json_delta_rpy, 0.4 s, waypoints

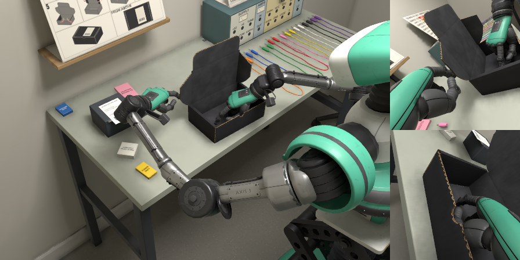R 506 -24 854, 5 3 -100, 71 70 5, 0, tips 33 78 94, 30 115 119, 5 40 64, -10 37 59, -22 37 54. L 614 196 962, 13 -39 -91, -29 87 -41, 0, tips 32 -78 94, 28 -110 122, 5 -40 64, -10 -38 59, -22 -37 55. Base. Camera -211 848 1862, 53 -50 -68, -69 -73 0

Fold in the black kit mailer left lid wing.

{"right": {"position": {"x": -1.3, "y": -1.0, "z": -13.4}, "rotation": {"roll": -2.5, "pitch": 1.8, "yaw": -0.2}, "thumb": {"thumb_x": 0.0, "thumb_y": -0.2, "thumb_z": 0.1}, "index": {"index_x": -1.3, "index_y": -8.0, "index_z": 3.0}, "middle": {"middle_x": -0.1, "middle_y": 0.7, "middle_z": -0.1}, "ring": {"ring_x": -0.1, "ring_y": 0.1, "ring_z": -0.1}, "little": {"little_x": 0.2, "little_y": 0.1, "little_z": 0.8}}, "left": {"position": {"x": -54.7, "y": -29.8, "z": -1.8}, "rotation": {"roll": 3.2, "pitch": 1.3, "yaw": 8.6}, "thumb": {"thumb_x": -0.1, "thumb_y": 0.0, "thumb_z": 0.0}, "index": {"index_x": 0.6, "index_y": -0.4, "index_z": -0.2}, "middle": {"middle_x": 0.0, "middle_y": 0.3, "middle_z": 0.8}, "ring": {"ring_x": 0.1, "ring_y": 0.6, "ring_z": 0.3}, "little": {"little_x": 0.4, "little_y": 0.1, "little_z": 0.7}}, "base": {"forward": 0.2, "left": 0.2, "turn_left": 0.0}}
